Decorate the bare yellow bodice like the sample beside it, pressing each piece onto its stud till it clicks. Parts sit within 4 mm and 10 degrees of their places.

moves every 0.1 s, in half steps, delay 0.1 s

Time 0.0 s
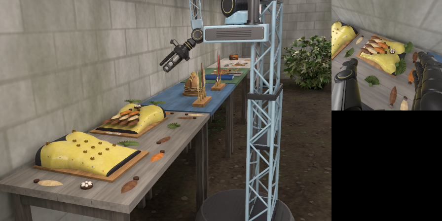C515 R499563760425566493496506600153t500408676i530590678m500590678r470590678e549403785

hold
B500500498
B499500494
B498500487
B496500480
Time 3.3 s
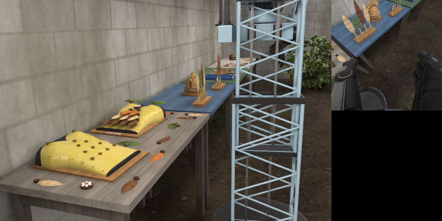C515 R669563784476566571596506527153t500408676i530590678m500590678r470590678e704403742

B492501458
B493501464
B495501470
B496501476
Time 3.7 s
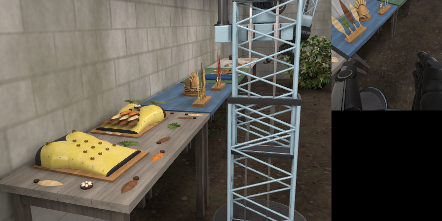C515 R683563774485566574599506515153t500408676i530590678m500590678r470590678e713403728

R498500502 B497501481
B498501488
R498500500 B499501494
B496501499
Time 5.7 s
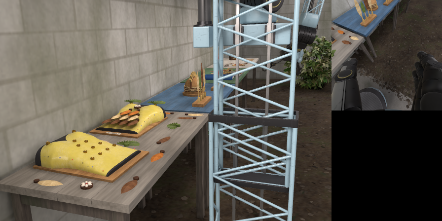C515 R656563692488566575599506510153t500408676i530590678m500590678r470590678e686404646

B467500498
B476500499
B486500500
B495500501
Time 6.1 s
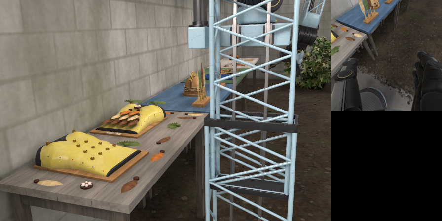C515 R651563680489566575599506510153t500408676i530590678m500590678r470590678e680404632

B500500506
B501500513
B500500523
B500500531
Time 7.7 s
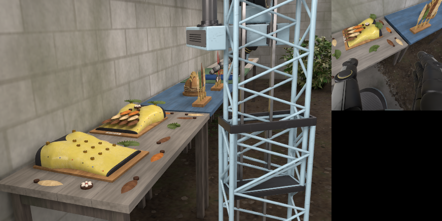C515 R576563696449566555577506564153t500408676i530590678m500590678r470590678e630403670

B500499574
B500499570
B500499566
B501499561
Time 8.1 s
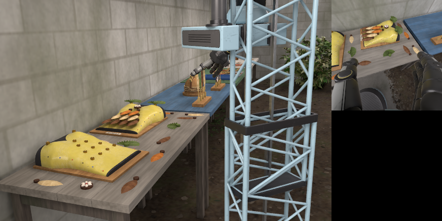C515 R547563690438566543561506579153t500408676i530590678m500590678r470590678e605403677

B501499555
B500499549
B500499541
R502500500 B500499533
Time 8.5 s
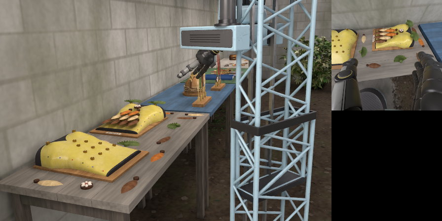C515 R527563682432566532548506588153t500408676i530590678m500590678r470590678e586403678

R502500502 B500499525
B501499517
R502498500 B501499508
R502500502
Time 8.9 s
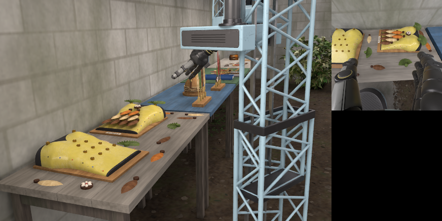C515 R520563678430566528542506591153t500408676i530590678m500590678r470590678e577403678

hold
hold
hold
B500500500
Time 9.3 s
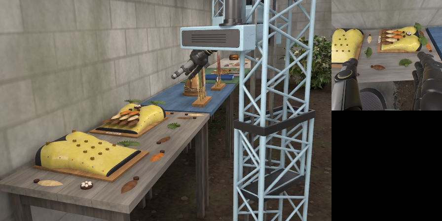C515 R520563678430566528542506591153t500408676i530590678m500590678r470590678e577403678

Ri500504499r500504499
Ri500514494r500514494
Ri500522488r500522488
Ri500520488r500520488
Ri500516489r500516489
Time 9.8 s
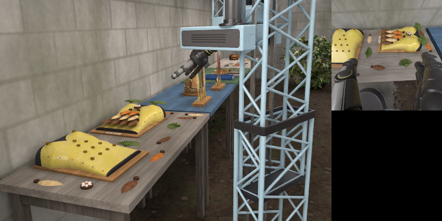C515 R520563678430566528541506591153t500408676i530603673m500590678r470603673e577403678

Ri500514489r500514489
hold
hold
R497488543503494491500t500501500
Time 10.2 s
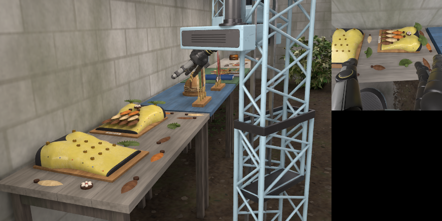C515 R520563678430566528541506591153t500407676i530622659m500590678r470622659e577403678

R493476584505488483500t500504500m500496500
R492468603507484479500t500507500i500501499m500493500r500501499
R494470602507486479500t500510500m500490500
R494470602509488478500t500511500m500490500
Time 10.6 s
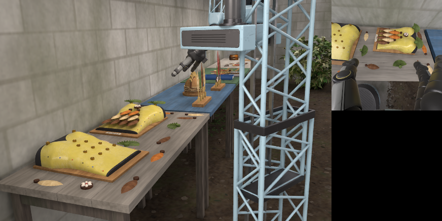C515 R519560692435572525534499594151t500411676i530624657m500586679r470624657e575395671

R491470601509488480500t500510499m500490499e486474474
R491470599509488480500t500507499m500490499
R492472594509488482500t500506500m500490500
R496476578510490484500t500506500m500490500
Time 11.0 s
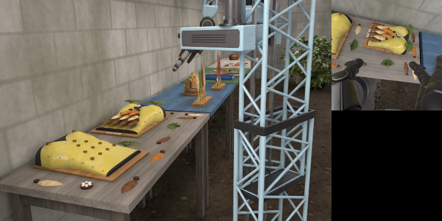C515 R518554714443579523524489596126t500424676i530624657m500572678r470624657e573389666

R496484555508494489500t500507500m500489500
R496490527t500508500m500488500
R497496509t500508500m500488500
Rt500508500m500489500
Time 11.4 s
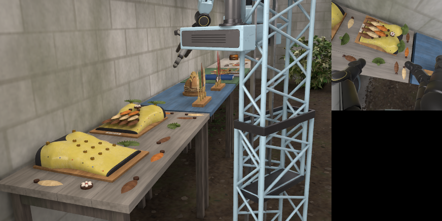C515 R517551727449583524517483597105t500431676i530624657m500559678r470624657e572388665

R502500500t500508500m500489497
Rt500509500m500489492
Rt500510500m500489487
R500500498t500510500m500490486
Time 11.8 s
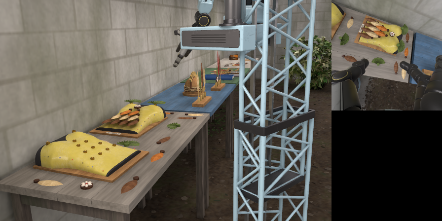C515 R517551727449582524518483597082t500439676i530624657m500544675r470624657e572388665

Rt500509499m500491490
R500500498t500509495m500496495
Rt500510490m500497498
Rt500511486
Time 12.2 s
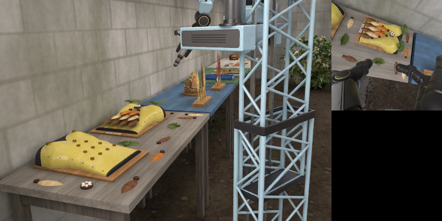C515 R517551727449582524518483597059t500451675i530624657m500533661r470624657e572388665

Rt500510486
Rt500508493
Rt500504502i500497503m500491497r500497503
Rt500494505i500501500m500499500r500501500
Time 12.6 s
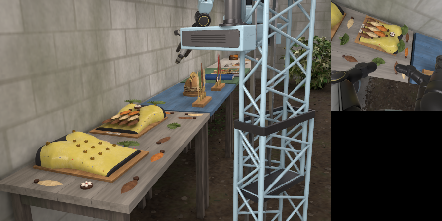C515 R517551727449582524518483597044t500464659i530624657m500531660r470624657e572388665

Rt500497499
R500504500t500502496i500501499m500504502r500501499
R500512500t500506496i500499501m500494498r500499501e498512500
R500520500t500511496i500496503m500483493r500496503e500520498
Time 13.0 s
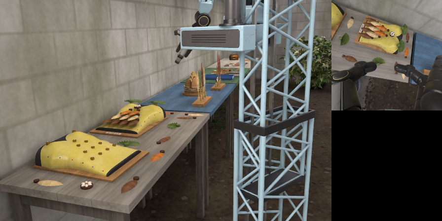C515 R517551727449582524518483597044t500463660i530624658m500530660r470624658e572388665

R500526500t500501499i500501499m500502501r500501499e500528498
R500532500t500499500m500508503e500532500
R500540500e500540502
R500548500e501546504
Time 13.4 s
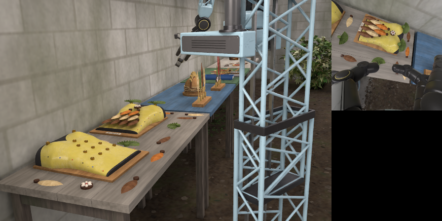C515 R517557727449582524518483597035t500468658i530623658m500526659r470623658e572394665

R500554500i500501499r500501499e499550506
R500550498e499548504
R500542500e500542500
R500536500e502538498
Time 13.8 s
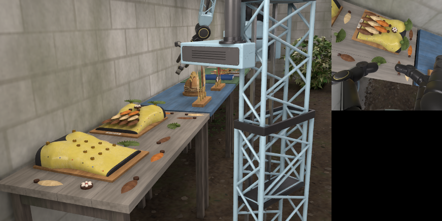C515 R517568727449582524518483597041t500467658i530624657m500531660r470624657e572405666

R500538500e500540498
R500542500e500542498
R500546500e500546502
R500542500e500542500
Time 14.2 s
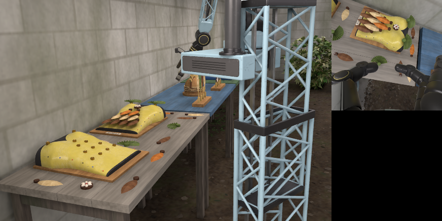C515 R517577727449582524518483597041t500467658i530625657m500531660r470625657e572414666

R500538500e500540498
R500540500e500540500
R500542498e500540502
R500540500e500540500
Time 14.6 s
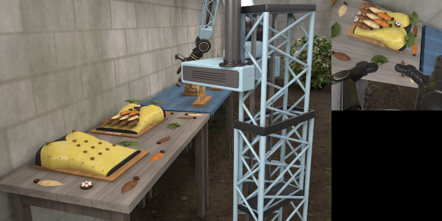C515 R517586727449582524518483597041t500467658i530625657m500531660r470625657e572423666

R500538500e500540498
R500542500e500542500
R500542500e500542500
R500540500e500540498
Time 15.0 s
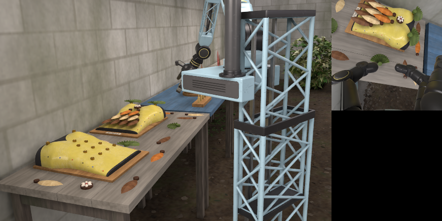C515 R517595727449582524518483597041t500467658i530625657m500531660r470625657e572432666

R500540500e500540498
R500542498e500542500
R500542500e500540500
R500540500e500540500
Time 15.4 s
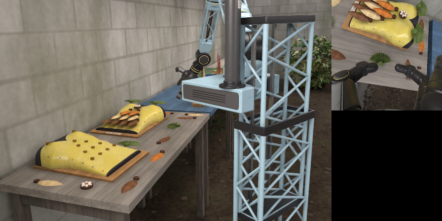C515 R517604727449582524518483597041t500467658i530625657m500531660r470625657e572441666

R500540500e500540500
R500538500e500540498
R500540500e500540498
R500542498e500542500
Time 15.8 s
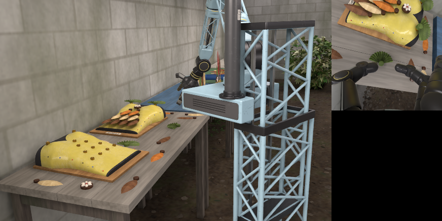C515 R517613727449582524518483597041t500467658i530625657m500531660r470625657e572450666

R500544500e500542502
R500540500e500540500
R500538500e500540498
R500540500e500542500
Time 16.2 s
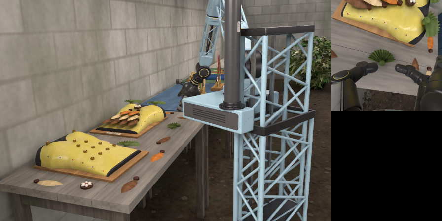C515 R517622727449582524518483597041t500467658i530625657m500531660r470625657e572459666

R500542500e500542500
R500536500e501538496
R500528500e500532490
R502518500e501522494
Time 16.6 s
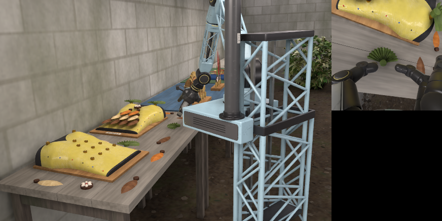C515 R517631727449582524518483597041t500467658i530625657m500531660r470625657e572468666

R500512500e500512500
R500506500e500504502
hold
hold
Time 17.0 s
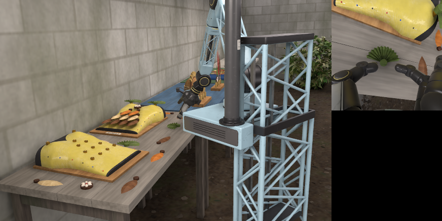C515 R517633727449582524518483597041t500467658i530625657m500531660r470625657e572471665

R498506500
R489534506500498498500
R482564513500496498500
R486570512
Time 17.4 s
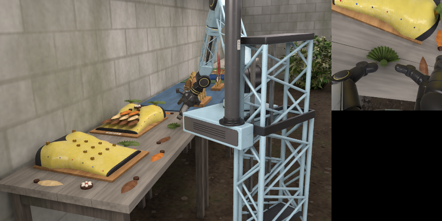C515 R516636727449583524517483597041t500467658i530625657m500531660r470625657e571473667

R495556505
R498536500
R498524500500500500500
R500512500
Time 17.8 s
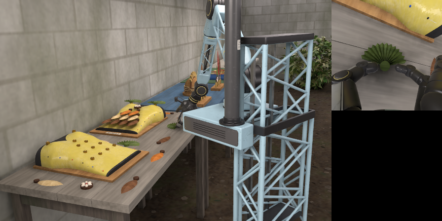C515 R514648728449583523516483597041t500467658i530625657m500531660r470625657e569483675

hold
hold
hold
Rt500504500m500496500
Rt500506500m500495500
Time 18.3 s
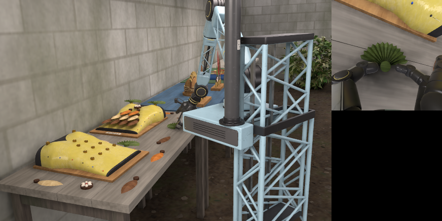C515 R514650728449583523516483597040t500467658i530625657m500531660r470625657e568484676

Rm500495500
Rm500495500
Rt500502500m500495500
Rt500502500m500495500
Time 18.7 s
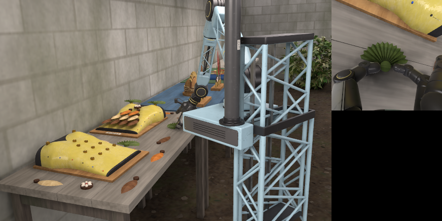C515 R514650728449583523516483597030t500472658i530625657m500525660r470625657e568484676

Rt500503500m500495500
Rt500504500m500495500
Rt500501500m500499500
Rt500504498i500497503m500492496r500497503
R500502500t500509494i500493506m500483490r500493506
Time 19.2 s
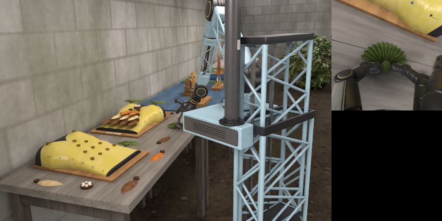C515 R514650728449583523516483597023t500475658i530625657m500520661r470625657e568484676

Rt500514492i500493506m500477486r500493506
R500496500i500492506m500478488r500492506
R500484500t500515492i500492506m500477487r500492506
R489472494i500492506m500477488r500492506
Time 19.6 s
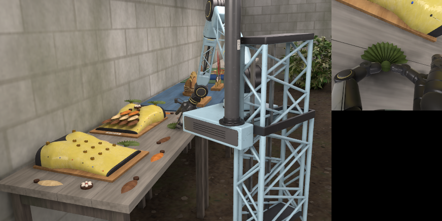C515 R514650728449583523516483597021t500475658i530617663m500519659r470617663e568483676

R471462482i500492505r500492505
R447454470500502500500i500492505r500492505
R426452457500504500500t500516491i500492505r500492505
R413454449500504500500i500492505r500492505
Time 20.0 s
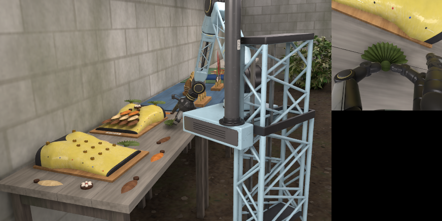C515 R508642725449583523517483597021t500475659i530607670m500518660r470607670e566477670

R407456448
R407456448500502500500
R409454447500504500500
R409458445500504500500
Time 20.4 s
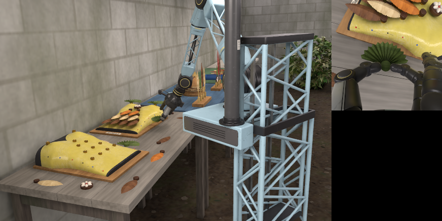C515 R489632714450583525519483597021t500475659i530600675m500518660r470600675e554469660

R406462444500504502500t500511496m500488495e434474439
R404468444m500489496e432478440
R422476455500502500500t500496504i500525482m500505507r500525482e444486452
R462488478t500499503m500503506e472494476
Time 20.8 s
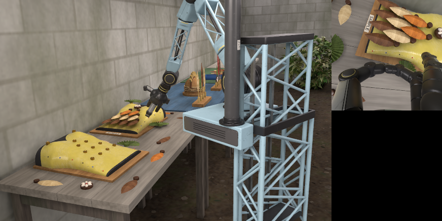C515 R469624703450583526522483596000t500486655i530600675m500504654r470599675e540463647

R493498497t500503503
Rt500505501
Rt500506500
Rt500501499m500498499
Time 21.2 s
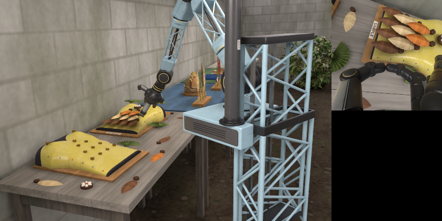C515 R464623700451583527523483596000t500486658i530624658m500507660r470624658e536462644

R512506512498510500500t500497499m500501499
R529514530496526503500t500489501m500511500
R536520539496534503500t500482501m500521500
R539522541496536503500t500483500m500521500
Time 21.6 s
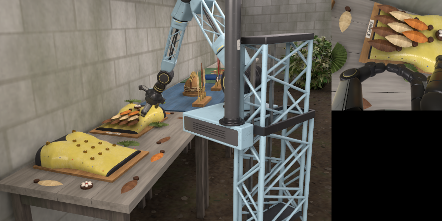C515 R467624703453583530531484594003t500484658i530624657m500510660r470624657e534463643

R539522541496536503500
R539522541496536503500
R539520541497534505500
R539522541499534504500
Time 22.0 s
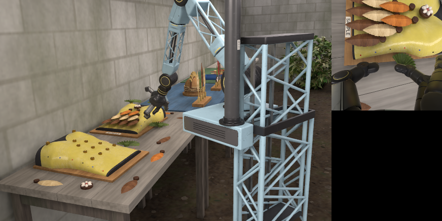C515 R475629712460583538555488583039t500468658i530624657m500530660r470624657e528466643

R541522540499536504500
R538522539498536502500
R538520537498534502500e464522500
R532518536499530504500e467520499
